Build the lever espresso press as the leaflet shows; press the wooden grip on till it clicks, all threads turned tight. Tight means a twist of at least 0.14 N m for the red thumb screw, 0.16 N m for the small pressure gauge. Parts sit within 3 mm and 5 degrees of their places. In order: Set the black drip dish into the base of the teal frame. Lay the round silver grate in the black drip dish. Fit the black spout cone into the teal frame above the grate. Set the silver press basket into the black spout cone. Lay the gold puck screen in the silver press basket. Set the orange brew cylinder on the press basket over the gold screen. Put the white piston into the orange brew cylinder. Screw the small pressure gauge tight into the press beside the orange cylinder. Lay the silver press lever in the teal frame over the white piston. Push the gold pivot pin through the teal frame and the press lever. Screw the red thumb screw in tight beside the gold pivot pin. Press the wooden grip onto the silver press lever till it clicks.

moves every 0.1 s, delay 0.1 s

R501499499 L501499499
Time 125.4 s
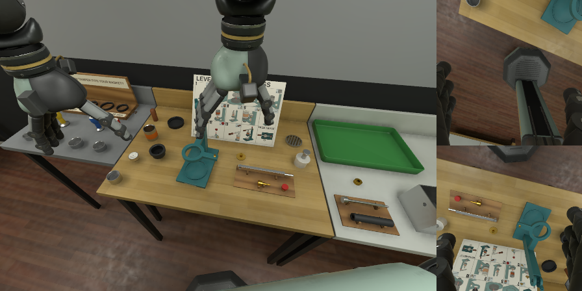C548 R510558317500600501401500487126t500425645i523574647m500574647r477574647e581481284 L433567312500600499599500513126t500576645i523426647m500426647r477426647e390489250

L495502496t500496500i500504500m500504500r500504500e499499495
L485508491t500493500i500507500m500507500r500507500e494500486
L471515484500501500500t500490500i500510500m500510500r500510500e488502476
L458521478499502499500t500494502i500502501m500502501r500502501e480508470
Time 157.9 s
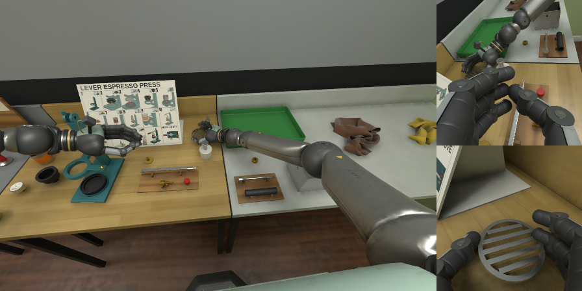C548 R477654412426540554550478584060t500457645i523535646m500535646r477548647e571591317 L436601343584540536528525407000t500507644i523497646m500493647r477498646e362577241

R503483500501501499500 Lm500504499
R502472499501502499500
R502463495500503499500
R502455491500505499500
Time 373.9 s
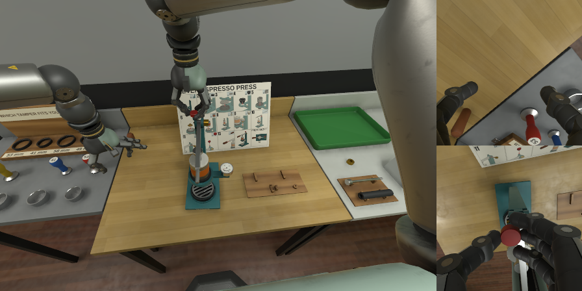C548 R483580356500600501600500493019t500483644i523509644m500520647r477510644e541497304 L413625339499600502431501427074t500547645i523398629m500455646r477399631e381523276

R503499499500551500500t500514495e499507505
R503499499500552500500e498502501
R503499499500552500500e497501500
R503499498500551500500e498502500
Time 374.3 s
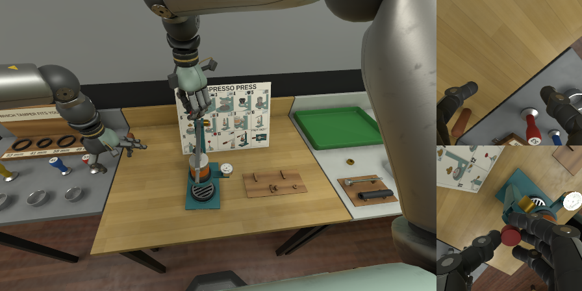C548 R482580356500600501567501426019t500483644i523508644m500520647r477509644e541500306 L413625339499600502431501427074t500547645i523398629m500455646r477399631e381523276

R503499498500552500500t500512495e498502500
R503499498500551500500t500511495e498502500
R502499498500552500500t500510496i500501500r500501500e497501500
R502499498500552500500m500488496e497502500
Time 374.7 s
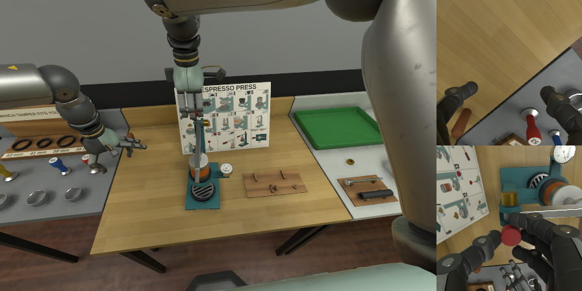C548 R483580356500600501498501400019t500483644i523508644m500520647r477509644e541500306 L412625339499600502431501427074t500547645i523398629m500455646r477399631e381523276

R502499498500550500500e497503501
R501499498500551500500e498503501
R501499498501551500500t500511496m500487496e497501500
R501499498501551500500i500499500r500499500e497501500
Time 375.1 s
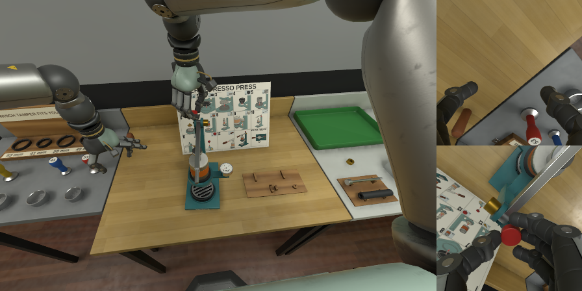C548 R483580356500600501429500430019t500483644i523509644m500520647r477510644e541500306 L412624339499600502431501427074t500547645i523398629m500455646r477399631e381523276

R501499498500551500500t500512495e497503501
R500499498500552500500e497502500
R500499499500539500500t500506498m500493498
R500499499500519500500t500501500i500501500m500501500r500501500
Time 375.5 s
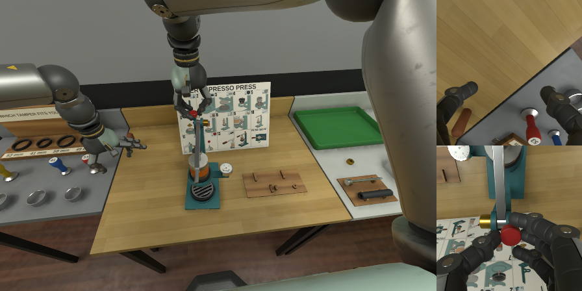C548 R483580356500600501400500497019t500483645i523508644m500520647r477510644e541500306 L412624339499600502431501427074t500547645i523398629m500455646r477399631e381523276

R500499499500493501500t500499500
R501499499500468501500i500502500m500501500r500502500
R501499499500453500500t500500499i500502500m500501500r500502500
R501500499500449500500t500500499i500503500m500502500r500503500e493490489
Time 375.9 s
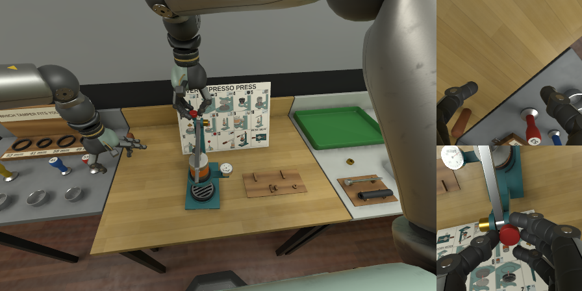C548 R483580356500600501400500494023t500480645i523509644m500521647r477510644e542500306 L412625339499600502431501427074t500547645i523398629m500455646r477399631e381523276

R501499499500449500500t500496500i500506501m500505500r500506501
R502499498501448500500t500494500i500510502r500509502
R502499498500448501500i500510502m500502500r500509502
R502499499500449501500t500497500i500508502r500507502e497497496
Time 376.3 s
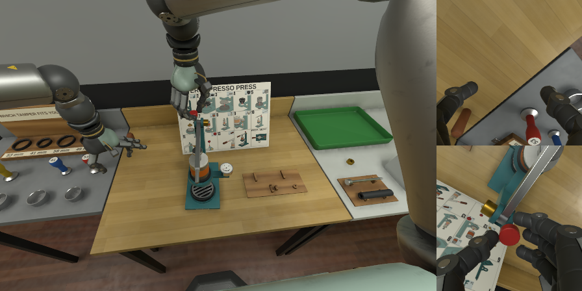C548 R483580356500600501432501427029t500477645i523515645m500525647r477516645e540495301 L412624339499600502431501427074t500547645i523398629m500455646r477399631e381523276

R502499499500450500500i500505501r500505501e497500499
R502500499500450500500e497502501
R501500499500461500500i500502500
R501500498500481500500
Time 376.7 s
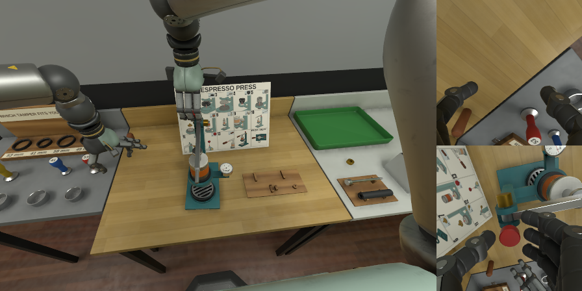C548 R483580356500600501501501400033t500474645i523523646m500525647r477523646e539493299 L412624339499600502431501427074t500547645i523398629m500455646r477399631e381523276

R501499498
hold
hold
hold
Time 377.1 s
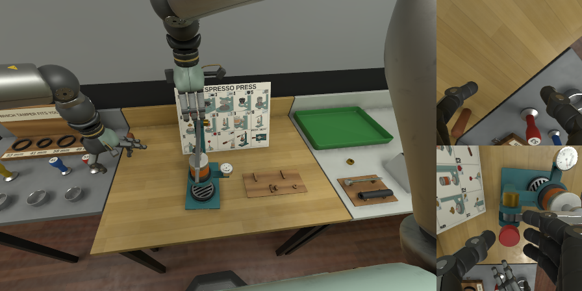C548 R483580356500600501518501402033t500474645i523524646m500525647r477524646e539493299 L412624339499600502431501427074t500547645i523398629m500455646r477399631e381523276

R499499499
R497499498t500502500i500499500m500497499r500499500
R498499498500501500500t500505500i500495500m500494499r500495500
Rm500494500
Rt500505500i500495500
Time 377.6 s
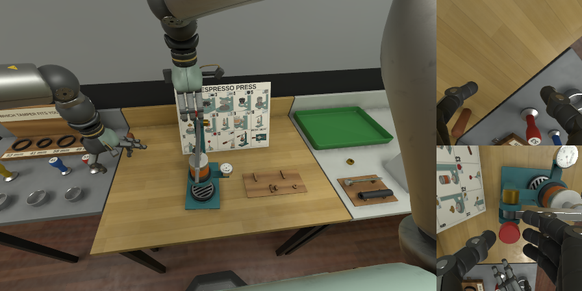C548 R482580356500600501518500402029t500476645i523523646m500523646r477523646e538493299 L412624339499600502431501427074t500547645i523398629m500455646r477399631e381523276

Rt500505500i500495500m500495500r500495500
Rt500505500i500495500m500499500
Rt500501500i500495500r500495500
Rt500499500i500495500r500495500
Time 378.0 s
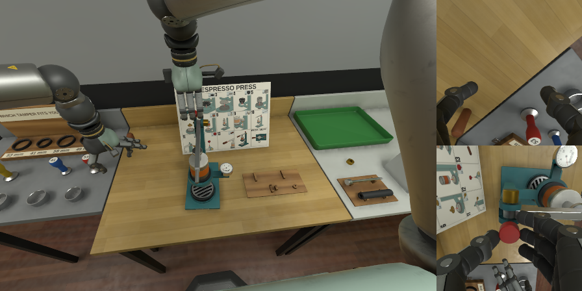C548 R482580356500600500517500401021t500480645i523517647m500519647r477517646e538493299 L412624339499600502431501427074t500547645i523398629m500455646r477399631e381523276

Ri500495500r500495500
Ri500495500r500495500
Ri500495500r500495500
Ri500495500r500495500
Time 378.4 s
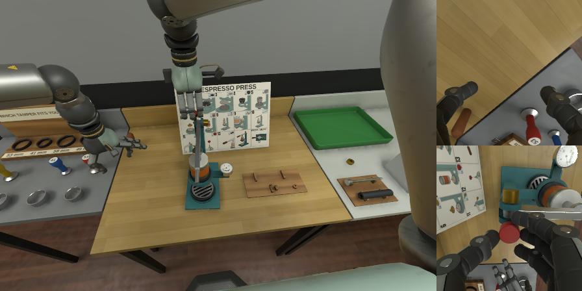C548 R482580356500600500517500401022t500479645i523511647m500520647r477511647e538493299 L412624339499600502431501427074t500547645i523398629m500455646r477399631e381523276

Ri500495500r500495500
Rt500502500i500499500r500500499
Rt500510496i500497498m500494498r500497498
Rt500517493i500494496m500490497r500494497
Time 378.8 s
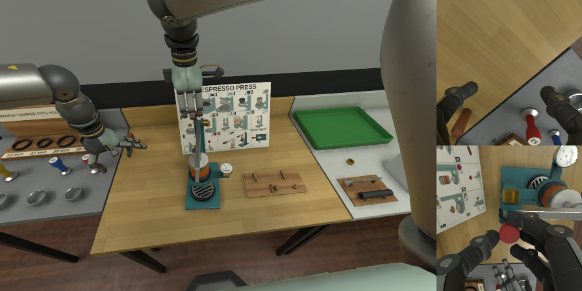C548 R482580356500600500517500401022t500479645i523506647m500520647r477507646e538493299 L412624339499600502431501427074t500547645i523398629m500455646r477399631e381523276

R502500499500504501500t500521490i500491495m500487495r500491496
R502499499501522500500
R502499499501542500500t500521490m500484494r500495497
R502499499500552500500t500520491i500499500m500483494
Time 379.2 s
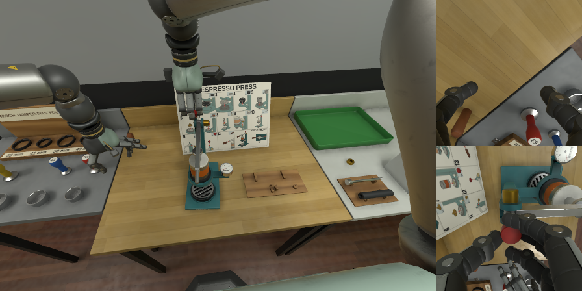C548 R482580357500600501503501400018t500484644i523500643m500520647r477499643e539494299 L412625339499600502431501427074t500547645i523398629m500455646r477399631e381523276

R502498499500556500500m500482494
R502498499500555500500m500481493r500499500
R502498499500556500500m500480493
R502498499500556500500e498509507
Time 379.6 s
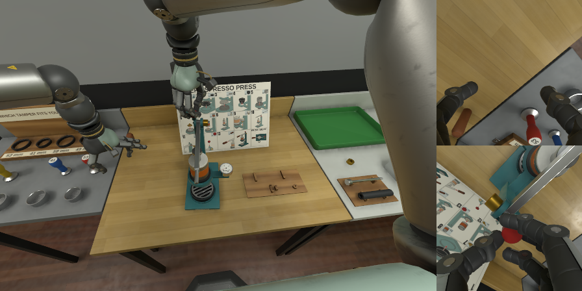C548 R482580357500600501432501426017t500486643i523499642m500521647r477497641e540499304 L412624339499600502431501427074t500547645i523398629m500455646r477399631e381523276

R502498498500553500500i500504502m500479492e498502501
R501498498501541500500
R500499498500526500500t500518491i500508505m500476491r500499500
R499499497500513500500
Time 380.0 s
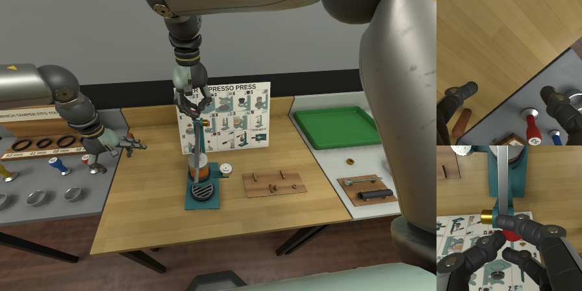C548 R483580358500600501400500491015t500488643i523494640m500521647r477497641e541501306 L412624339499600502431501427074t500547645i523398629m500455646r477399631e380523276

Ri500512507
R498499497
Ri500514508r500499500
Rt500513493i500511506m500482493
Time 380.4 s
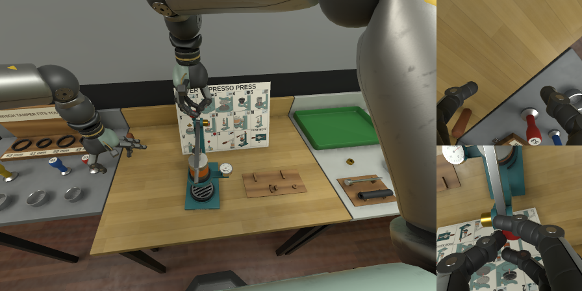C548 R483580358500600501400500502014t500488643i523492639m500520647r477496641e541502307 L412624339499600502431501427074t500547645i523398629m500455646r477399631e380523276

Rt500505498i500503502m500494498r500499500
Rt500499500i500501500m500501500r500501500
Rr500502500
Ri500503501m500501500
Rt500500499m500501500r500502500
Rt500498499i500507502m500503500r500504500
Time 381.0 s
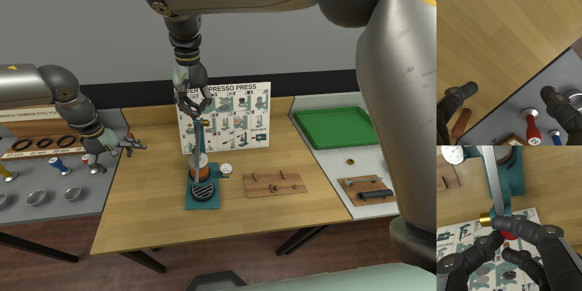C548 R483580358500600501400500502018t500485644i523491638m500521647r477497641e541502307 L412625339499600502431501427074t500547645i523398629m500455646r477399631e381523276

Rt500493500i500518505m500506500r500512503
Rt500487501i500527507m500509500r500521505
Rt500485501i500538508r500522504
Rt500491501i500538508m500504500r500517503
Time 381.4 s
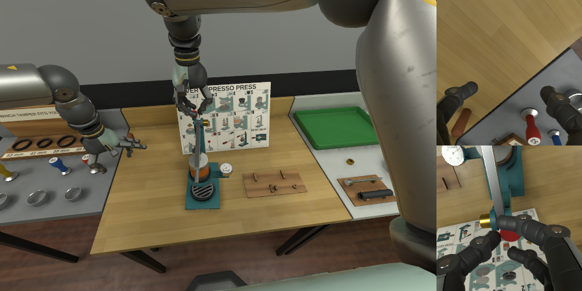C548 R483580358500600501400500502029t500479644i523498639m500527647r477507644e541502307 L412624339499600502431501427074t500547645i523398629m500455646r477399631e381523276

Rt500498500i500530504m500500499r500510501
Rt500502500i500505501m500498499
Ri500494500
Ri500490500m500498500
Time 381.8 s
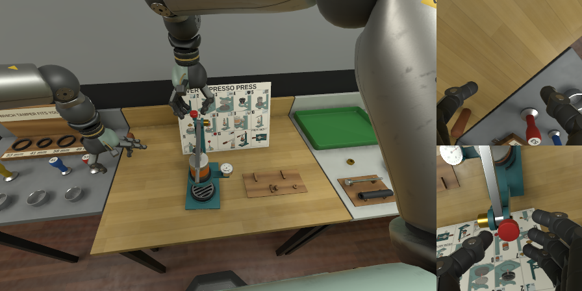C548 R483580358500600501400500502040t500472644i523535647m500529646r477524646e541502307 L412625339499600502431501427074t500547645i523398629m500455646r477399631e381523276

Rm500497500r500501500
Rm500497500
Rm500499500r500499500
Rt500501500i500498500m500497500r500499500
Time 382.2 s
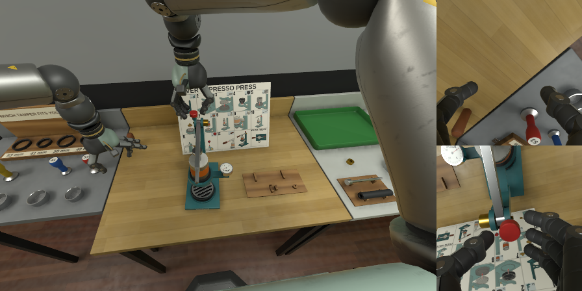C548 R483580358500600501400500502036t500473644i523526647m500527646r477525646e541502307 L412624339499600502431501427074t500547645i523398629m500455646r477399631e381523276

R502499498500496500500t500504500m500499500r500498500
R501499497500482500500t500500501i500499500r500500501
R500499497500468500500t500501500i500499500m500499500r500499500e495493493
R500499497500461500500t500499500r500501500
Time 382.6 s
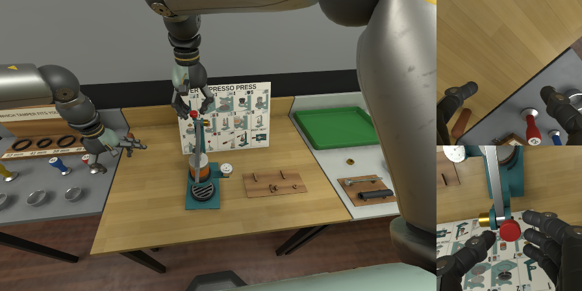C548 R483580358500600501400500491032t500475645i523524646m500525646r477524647e541501306 L412625339499600502431501427074t500547645i523398629m500455646r477399631e381523276

R500499497500460500500
R500500498500459501500
R500500498500462501500t500501500i500499500r500498500
R501499498500477500500t500504500i500495500m500496500r500495500
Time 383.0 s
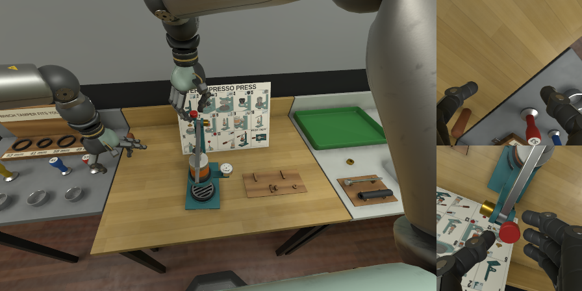C548 R482580357500600501423501437032t500474645i523523646m500524646r477524647e540497303 L412625339499600502432501427074t500547645i523398629m500455646r477399631e381524276

hold
Rt500504500i500495500m500496500r500495500
Rt500504500i500495500m500496500r500495500
Rt500504500i500495500m500496500r500495500
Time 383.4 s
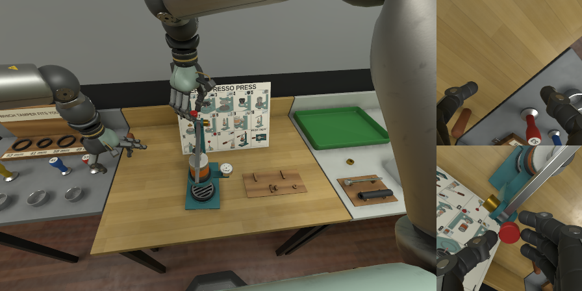C548 R482580357500600501437501422025t500477645i523519646m500521646r477520647e539496302 L412625339499600502431501427074t500547645i523398629m500455646r477399631e381524276

Rt500504500i500495500m500496500r500495500
Rt500499500i500495500m500501500r500495500
Rt500499500i500495500r500495500
Ri500495500r500495500
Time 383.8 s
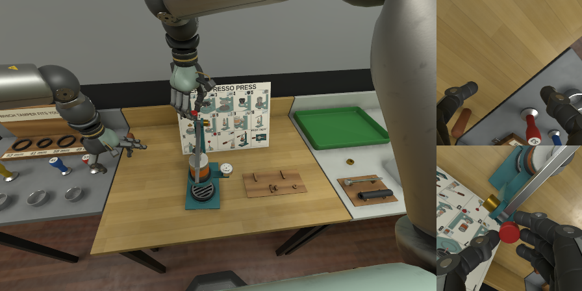C548 R482580357500600501437501422022t500480645i523513647m500519647r477514647e539496302 L412625339499600502431501427074t500547645i523398629m500455646r477399631e381524276

Ri500495500r500495500
Ri500495500r500495500
Ri500495500r500495500
Rt500505499i500498499m500498500r500498499
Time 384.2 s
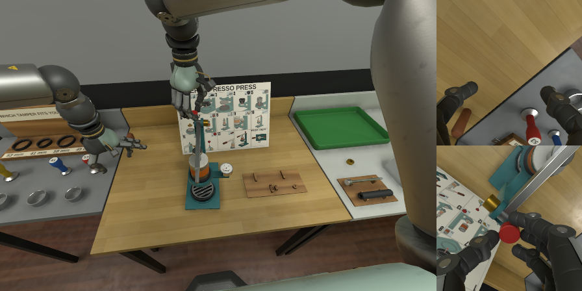C548 R482580357500600501437501422024t500479645i523508647m500521647r477508647e539496302 L412625339499600502431501427074t500547645i523398629m500455646r477399631e381524276

Rt500514495i500494497m500492498r500494497
Rt500518493i500493496m500490497r500493496
R501499499500503500500t500514495i500494498m500492498r500495498
R501499499500516500500t500514494i500496498m500490497r500497498
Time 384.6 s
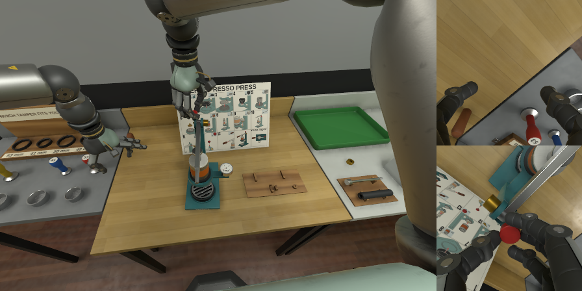C548 R482580357500600501437501423019t500483644i523503645m500520646r477502644e539496302 L412625339499600502431501427074t500547645i523398629m500455646r477399631e381524276

R501499499500531500500t500516493m500487496r500497499e499507505
R502499499500539501500t500518492i500497499m500485495r500497499
R502498498500540500500t500519491i500498499m500484494r500496498
R502498498500541500500m500483494
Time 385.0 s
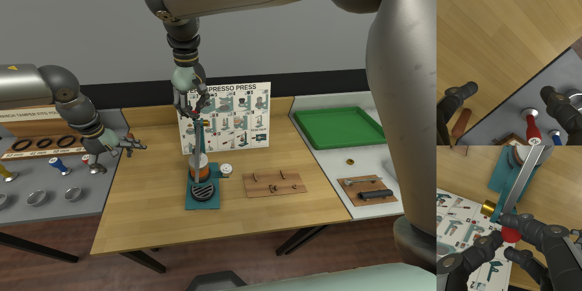C548 R483581358500600501413500452017t500485643i523499643m500520647r477498643e540498304 L412625339499600502431501427074t500547645i523398629m500455646r477399631e381524276

R501498497500540500500t500519491i500501501m500480493r500497499
R500498497500533500500i500504503m500479493e498505502
R500499497500523500500i500507505m500479492
R499499496500512500500i500510506m500479492e496500498
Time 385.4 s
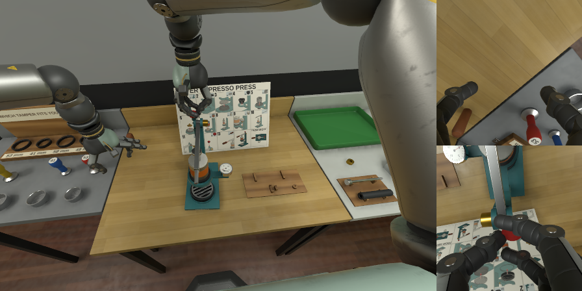C548 R483580358500600501400500504014t500488643i523492640m500520647r477495641e541501306 L412625339499600502431501427074t500547645i523398629m500455646r477399631e380523276

R498499496500505500500i500512507
hold
Ri500514508m500479492
Rt500513494i500511506m500484494
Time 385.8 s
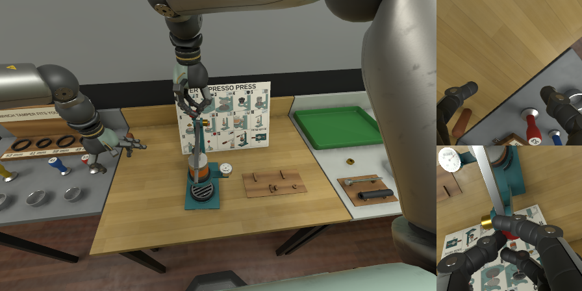C548 R484580358500600501401500515013t500488643i523491640m500520647r477495641e541500306 L412624339499600502431501427074t500547645i523398629m500455646r477399631e380523276

Rt500504498i500503502m500494498
Rt500499500i500501500m500501500
Rr500501500
Ri500503501m500501500r500502500
Rt500500499i500504501m500501500
Rt500499499i500506502m500503500r500504501
